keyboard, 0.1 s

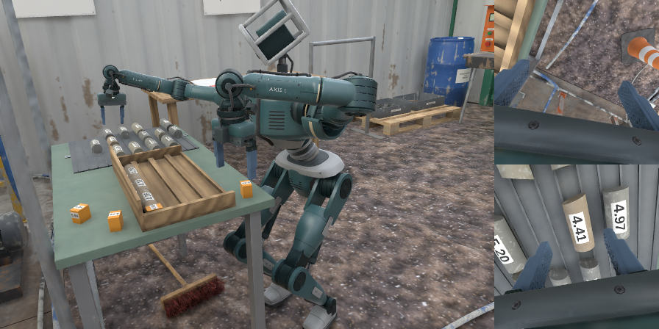R -604 385 1566, -11 99 -6, -89 -13 -45, 64. L -47 344 853, 0 100 0, 67 0 -74, 110. Base. Camera 507, -2 37 93, 100 5 0

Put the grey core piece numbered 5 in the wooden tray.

R> a1 w2
